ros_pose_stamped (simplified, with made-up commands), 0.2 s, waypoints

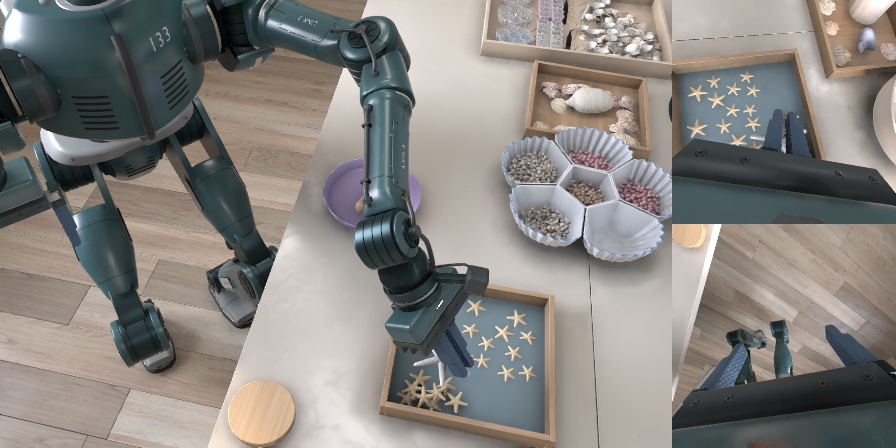R 377 -227 219, 0 0 -100, 0 -100 0, 110. L 716 191 71, 57 23 -79, 37 -93 0, 7. Camera 941 -145 797, -54 34 -77, 54 84 0
right_pose: {position: {x: 0.3771, y: -0.2269, z: 0.2191}, orientation: {x: -1.000, y: 0.000, z: 0.000, w: 0.000}}
right_gripper: {position: 0.1100}
left_pose: {position: {x: 0.7164, y: 0.1910, z: 0.0708}, orientation: {x: -0.929, y: -0.181, z: -0.318, w: 0.060}}
left_gripper: {position: 0.0070}

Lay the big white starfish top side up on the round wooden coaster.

right_pose: {position: {x: 0.3776, y: -0.2262, z: 0.2193}, orientation: {x: -1.000, y: 0.000, z: 0.000, w: 0.000}}
left_pose: {position: {x: 0.6814, y: 0.0955, z: 0.0709}, orientation: {x: -0.928, y: -0.185, z: -0.318, w: 0.062}}
left_gripper: {position: 0.0077}
